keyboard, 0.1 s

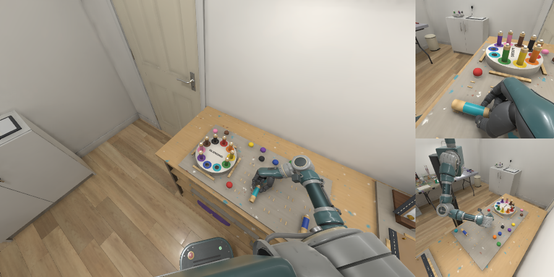R 239 679 236, -32 83 -46, -82 0 57, 7, tips 16 31 124, 15 62 125, 7 44 69, -10 40 61, -21 40 55. Base. Camera 716, 0 78 63, 100 0 0

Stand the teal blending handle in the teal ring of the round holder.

> a3 r14 w2 i4 l3 x7 little 0 0 -1
